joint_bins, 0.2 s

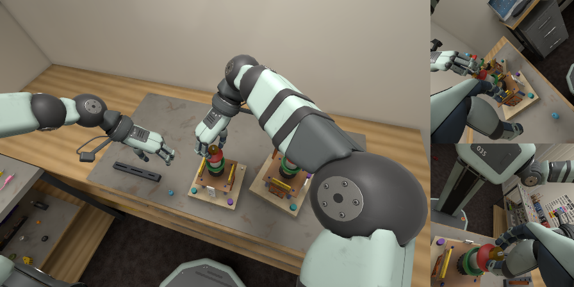R joints 126 0 46 64 4 -86 -114, 466 34 237, 0 0 -100, -82 57 0, 28, tips 13 19 105, 20 60 105, 5 60 105, -8 34 56. L joints 164 33 5 121 -6 -38 -81, 410 182 204, 0 0 -100, -21 98 0, 51, tips 13 -8 105, 20 -71 106, 5 -71 105, -8 -34 56. Torso joints 679. Base. Camera 219 -87 675, 50 23 -83, 32 -94 -7

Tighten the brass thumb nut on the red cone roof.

129 133 131 135 133 137 135 60 128 130 128 128 125 128 128 125 128 128 128 128 128 128 128 128 128 128 128 158 128 128 128 128 128 128 128 128 128 128 128 128 128 128 128 128
